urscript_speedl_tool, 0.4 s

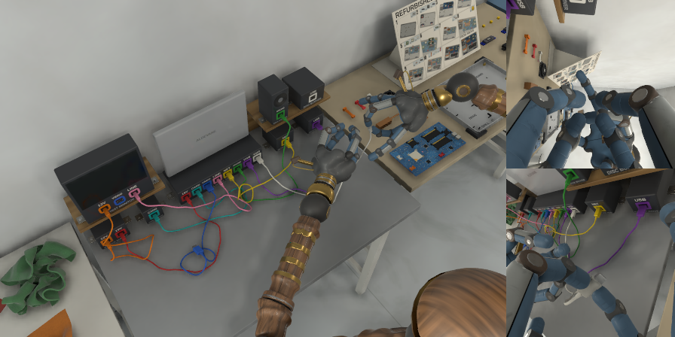R 304 1014 914, -83 56 2, 56 83 -3, 11, tips 0 -15 161, 116 0 176, 0 16 161, -115 0 177. L 231 999 882, 40 -4 91, -70 -65 28, 25, tips 0 22 179, 22 0 179, 0 -22 179, -22 0 178. Base. Camera 1184, -4 80 60, 100 5 0

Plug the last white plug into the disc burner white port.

speedl(in_tool([0.000, -0.042, 0.004, 0.88, -0.31, -0.12]), a=5) # right
rq_move(255) # right
set_thumb([0.000, 0.000, 0.000]) # right
set_index([0.000, 0.000, 0.000]) # right
set_middle([0.000, 0.000, 0.000]) # right
set_ring([0.000, 0.000, 0.000]) # right
speedl(in_tool([0.000, -0.003, 0.003, 0.00, 0.00, 0.00]), a=5) # left
rq_move(223) # left
set_thumb([0.000, 0.000, 0.000]) # left
set_index([0.000, 0.000, 0.000]) # left
set_middle([0.000, 0.000, 0.000]) # left
set_ring([0.000, 0.000, 0.000]) # left
set_base([0.000, 0.000, 0.000])
